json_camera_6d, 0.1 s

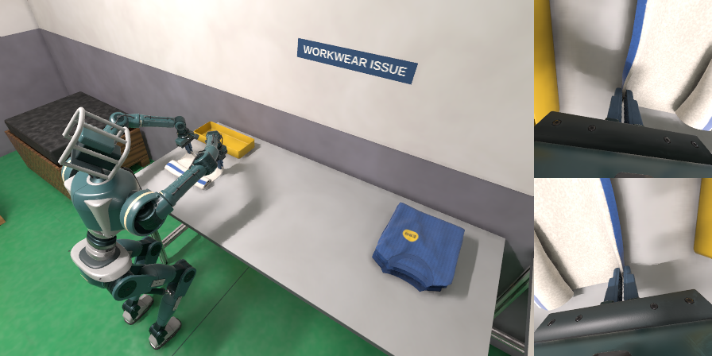R -262 -66 1726, 7 69 72, 58 -61 54, 5. L -461 -162 1831, 8 67 74, -57 64 -52, 6. Base. Camera 1923, 0 -75 -66
{"right": {"position": [-0.262, -0.066, 1.726], "rotation": [-0.812, -0.379, 0.443, 0.580, -0.613, 0.537], "gripper": 0.005}, "left": {"position": [-0.461, -0.162, 1.831], "rotation": [0.819, 0.380, -0.429, -0.568, 0.638, -0.520], "gripper": 0.006}, "base": [0.000, 0.000, 0.000]}

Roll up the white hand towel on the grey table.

{"right": {"position": [-0.266, -0.076, 1.709], "rotation": [-0.807, -0.386, 0.447, 0.584, -0.634, 0.507], "gripper": 0.006}, "left": {"position": [-0.465, -0.171, 1.815], "rotation": [0.819, 0.380, -0.429, -0.564, 0.667, -0.487], "gripper": 0.007}, "base": [0.000, 0.000, 0.000]}
